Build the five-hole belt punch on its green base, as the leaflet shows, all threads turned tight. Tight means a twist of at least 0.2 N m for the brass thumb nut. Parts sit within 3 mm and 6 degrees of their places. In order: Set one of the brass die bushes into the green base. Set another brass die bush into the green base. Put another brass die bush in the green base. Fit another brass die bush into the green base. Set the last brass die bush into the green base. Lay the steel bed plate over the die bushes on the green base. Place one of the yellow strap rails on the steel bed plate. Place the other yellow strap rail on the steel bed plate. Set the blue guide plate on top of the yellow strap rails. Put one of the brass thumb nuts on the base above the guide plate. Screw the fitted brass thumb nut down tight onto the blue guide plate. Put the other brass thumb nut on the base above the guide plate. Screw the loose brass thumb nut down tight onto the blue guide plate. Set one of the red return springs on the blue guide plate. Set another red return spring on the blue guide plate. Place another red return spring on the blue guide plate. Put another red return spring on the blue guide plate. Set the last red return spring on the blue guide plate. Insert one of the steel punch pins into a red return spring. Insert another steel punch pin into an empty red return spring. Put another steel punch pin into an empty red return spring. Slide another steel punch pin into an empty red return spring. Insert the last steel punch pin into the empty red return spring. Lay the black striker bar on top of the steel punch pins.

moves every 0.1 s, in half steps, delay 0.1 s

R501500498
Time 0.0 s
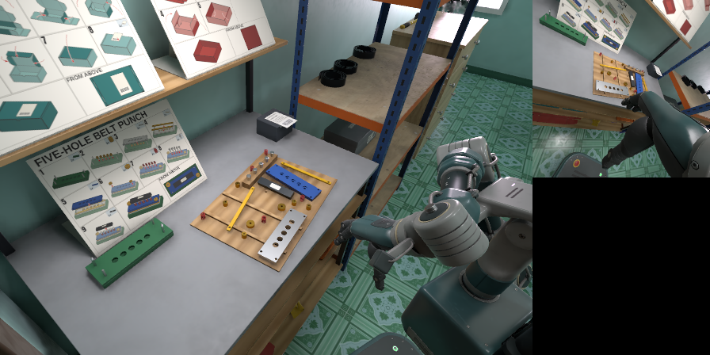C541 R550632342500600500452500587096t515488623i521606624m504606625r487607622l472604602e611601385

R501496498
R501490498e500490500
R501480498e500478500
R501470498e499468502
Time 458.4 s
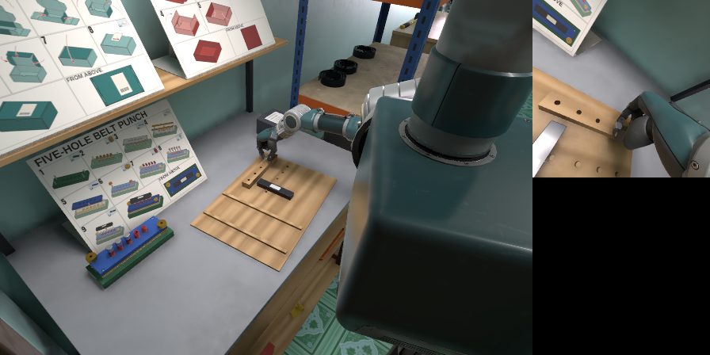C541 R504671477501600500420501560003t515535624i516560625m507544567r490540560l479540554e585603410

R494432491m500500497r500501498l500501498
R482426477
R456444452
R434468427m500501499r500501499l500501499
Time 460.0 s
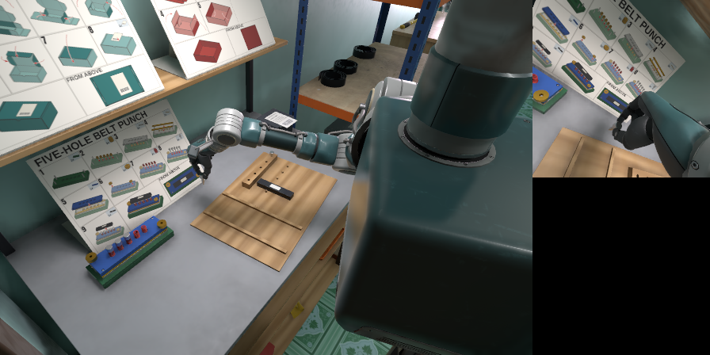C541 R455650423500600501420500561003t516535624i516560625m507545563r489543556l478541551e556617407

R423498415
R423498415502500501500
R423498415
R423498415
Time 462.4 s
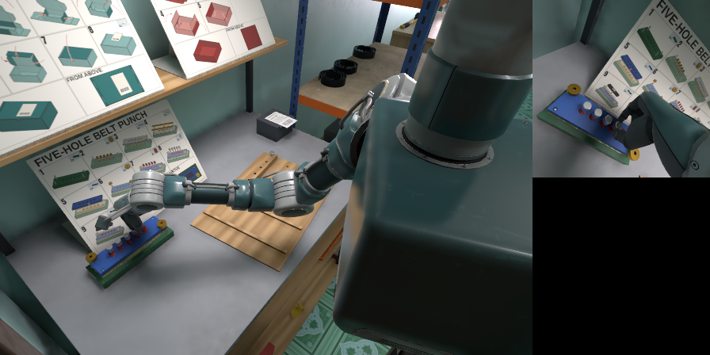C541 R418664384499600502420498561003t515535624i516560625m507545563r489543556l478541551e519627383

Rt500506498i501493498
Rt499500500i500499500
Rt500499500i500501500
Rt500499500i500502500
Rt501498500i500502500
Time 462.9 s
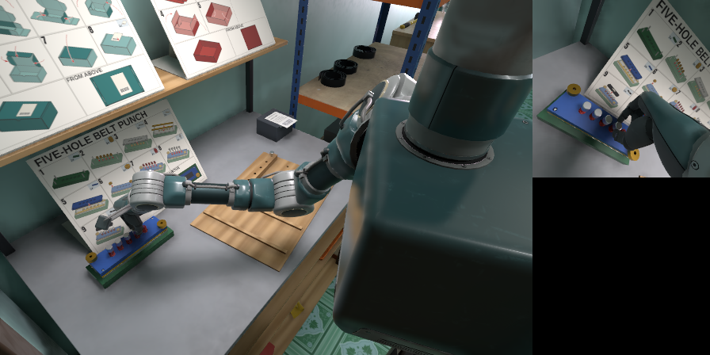C541 R418664384499600502420498561006t515533624i515562625m507545563r489543556l478541551e519627383

Ri500502500
Rt500498500m500500501r500500501
Rt500498500m500501503r501497503l500499501
Rt500498500m500499506r500498506l501498505
Rm500498508r500499504l501499504
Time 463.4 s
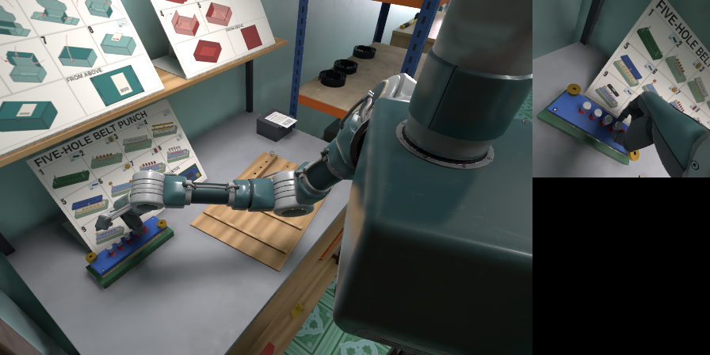C541 R418664384499600502420498561010t515530624i516564625m507546564r490542557l478541551e519627383

Ri500501500r500500503
Rm499500502r500500502l500500502
Rm499500502r500500502
R505486503t500497500i499503500m500500502r500500502l500500502
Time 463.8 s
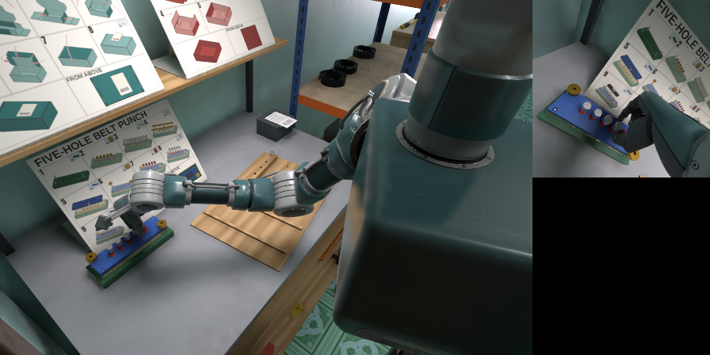C541 R418664384499600502420498561010t515529624i516565625m507544571r490540562l478540556e519627383

R515464513m500500502r500500502l500500502
R535458534t500497500m500500502r500500502
R558476560r500500502
R574494576l501500501
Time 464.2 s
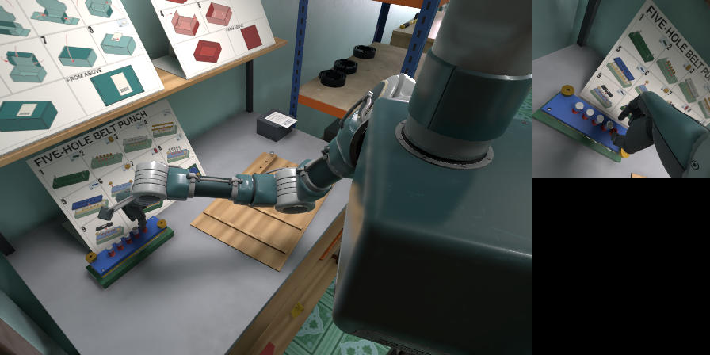C541 R421658387499600502420498561014t515526624i515568625m506544574r490540565l478540558e522627386

R578498581498500499500e576486558
R576498580
R574498579l500499501
R576500577
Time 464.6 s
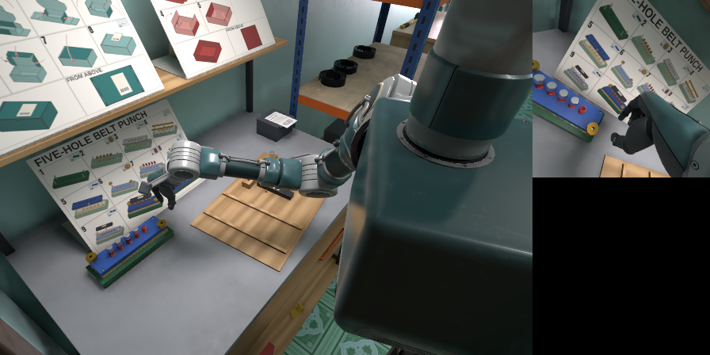C541 R436657404499600501420499561015t515526624i515568625m506543574r490540566l479540559e538624397

R576498580
R576500580
R576500580
R574500579
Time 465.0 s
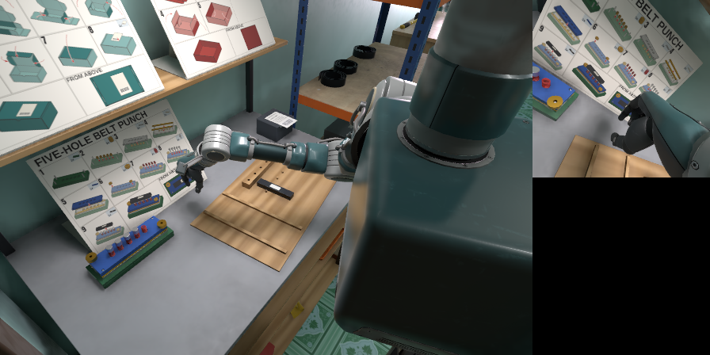C541 R452657422500600501420499560015t515526624i515568625m506543574r490540566l478539560e555618406

R574500579e571448535
R577502578
R576504580500500497500
R576504580
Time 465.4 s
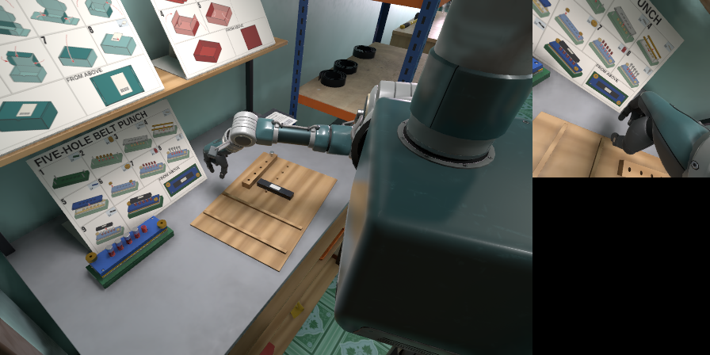C541 R468658439500600501420499560015t515526624i515568625m506543574r490540566l478539560e570608413

R574504579500500500500
R576504577
R577504578
R576504580
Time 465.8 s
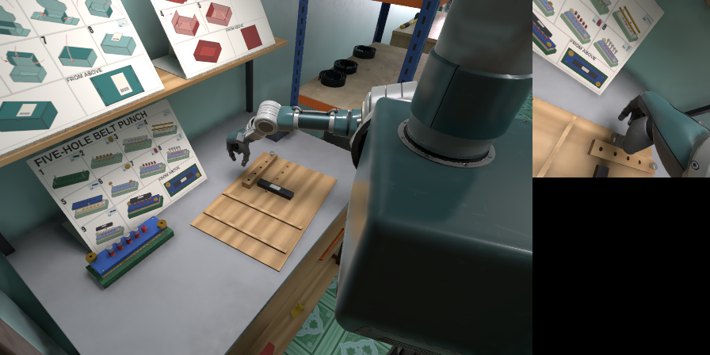C541 R483659456500600500420500560015t515526624i515568625m506543574r490540566l478539560e581598416

R576506580
R574506579
R576506577498500499500
R565510567
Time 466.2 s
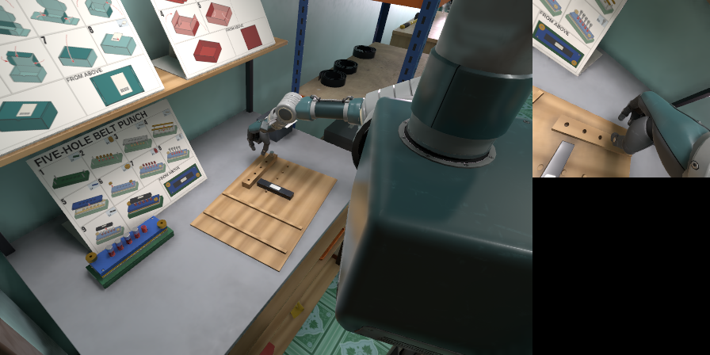C541 R499660473500600500420500560015t515526624i515568625m506543574r490540566l478539560e587591417

R547520548
R526520526
R511510508
hold
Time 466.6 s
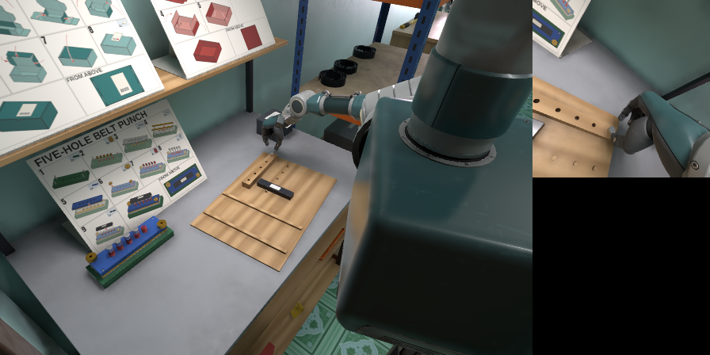C541 R509664485500600499420501560015t515526624i515568625m506543574r490540566l478539560e586590418

hold
R499516494
R499534494
R498536496
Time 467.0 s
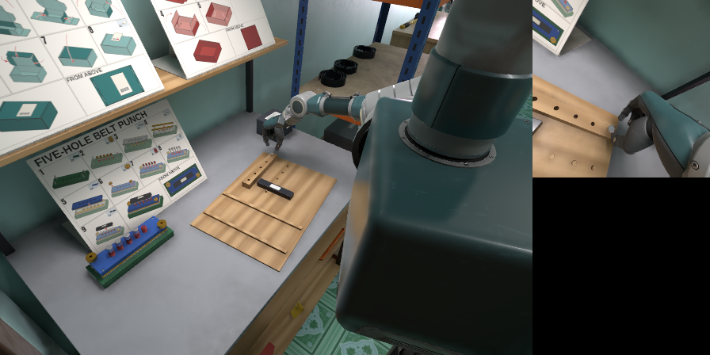C541 R509665485501600499420501560015t515526624i515568625m506543574r490540566l478539560e586591418

R500526497
R500512497
hold
R501498496
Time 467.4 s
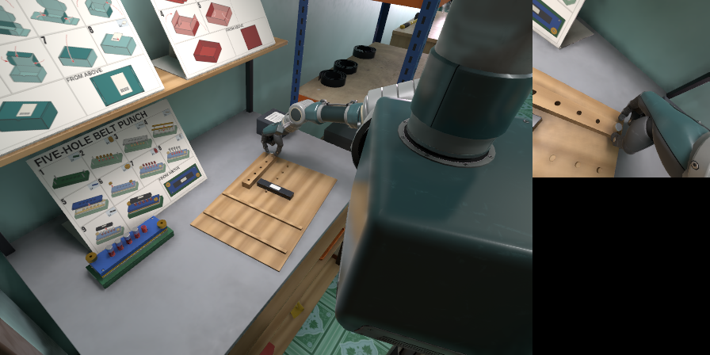C541 R509672485501600499420501560015t515526624i515568625m506543574r490540566l478539560e583594417

Rt500502500i500497500
Rt500505500i500495500
Ri500494500
Rt500504500i501494500
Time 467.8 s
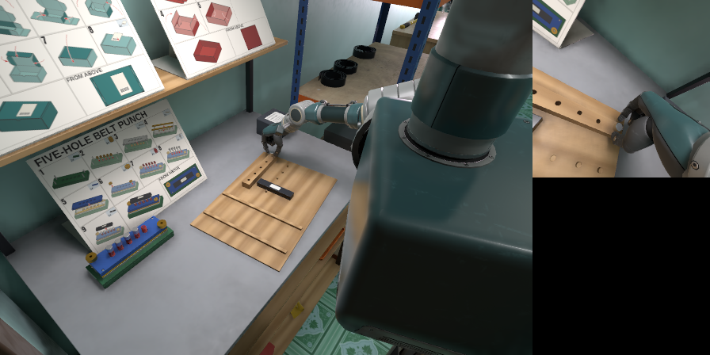C541 R509672485501600499420501560010t515529624i515565626m506543574r490540566l478539560e583594417

Rt500504500i501494500
Ri501494500
Rt500500499i500498500
Rt501505498i501494497m500500499r500500499l500501499
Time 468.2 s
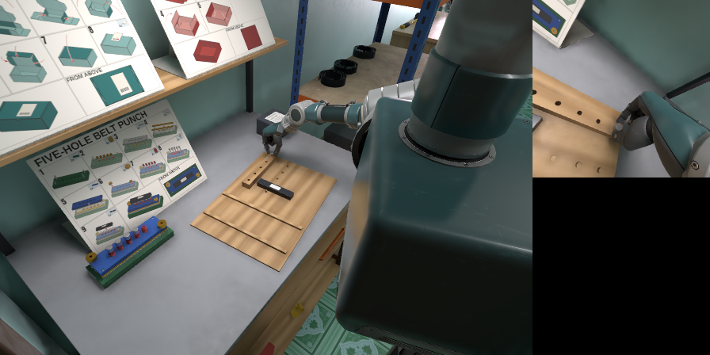C541 R509672485501600499420501560005t515531625i516559626m506543574r490540566l478539560e583594417

Rt501511497i502489496m500500497r500500497l501500497
Rt501515496i502487495l501501497
Rm500500497r500500497
Ri502487495m500500497r500500497l501500498
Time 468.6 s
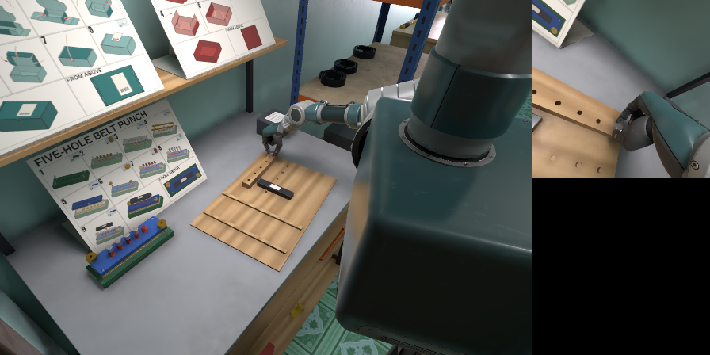C541 R509672485501600499420501560003t515533624i516558625m506544572r490540563l479539557e583594417

Rm500500497l500500498
Rm500500497r500500497l500500498
hold
Rt502514496m500500497r500501497l500501498
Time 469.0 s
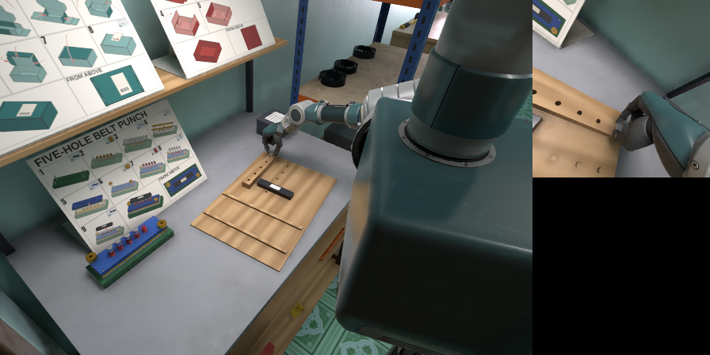C541 R509672485501600499420501560003t514533624i516558625m506544568r490540560l479540555e583594417

hold
R501496498t502509497i501491497m500500497r500501498l500501498
Rt502506499i500495499l500501498
Rm500501499r500501499l500501499
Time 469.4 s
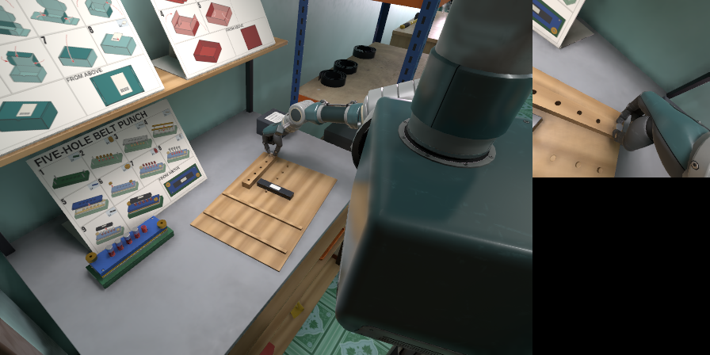C541 R509672485501600499420501560004t515532624i516558625m506544565r490541557l478541552e583594417

hold
Rr499501500l501500501
hold
R502486497i501492497
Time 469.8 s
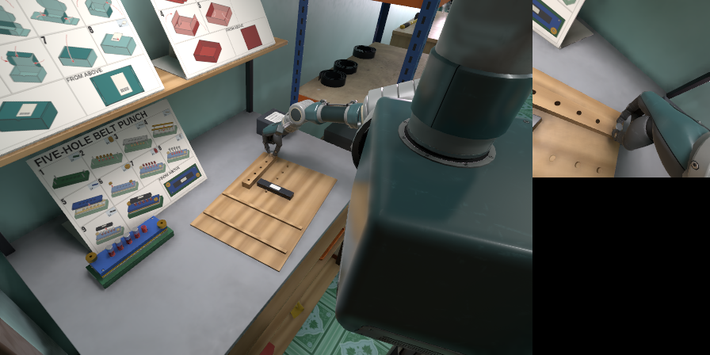C541 R509671485501600499420501560004t516533624i516559626m506545564r490542557l479542552e583594417

R501466496
R497444493
R494428488t500508498l500500499
R477434470m500500499r500501499
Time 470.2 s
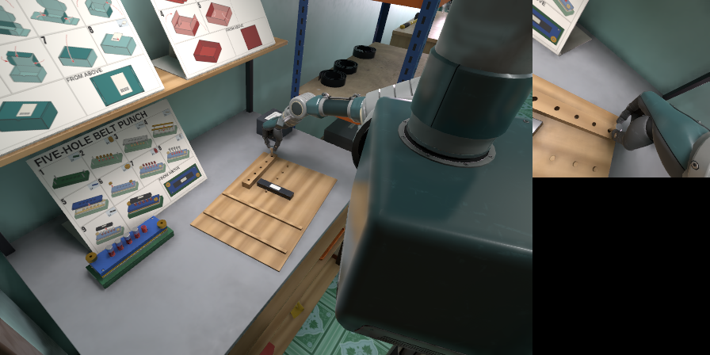C541 R509664485501600499420501560005t516532625i516558625m506545564r490542557l479542552e586591418

R452456442
R433476424t501509497i501492497
R425482419t501510497i501490497m500500499r500500499
R425484419t501511496i502489496
